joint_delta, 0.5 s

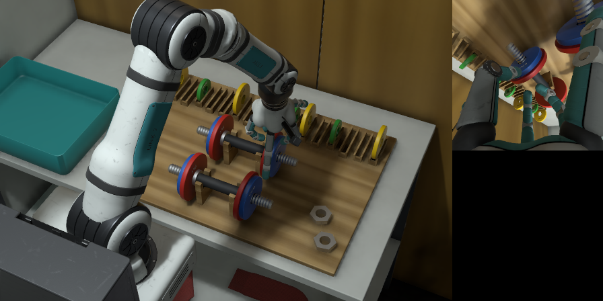R joints 13 27 112 18 32 -117, 587 -79 171, 19 12 -97, 0 99 12, 36, tips 0 -31 145, 112 -37 130, 14 19 145, -14 19 145, -112 -36 130. Torso joints 737. Base. Camera -482 -537 1354, 60 33 -73, 45 -89 -3

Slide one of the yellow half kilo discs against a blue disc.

R466653237382579635488t500511502i500500499m498497502r502497502l499500499 B500500500
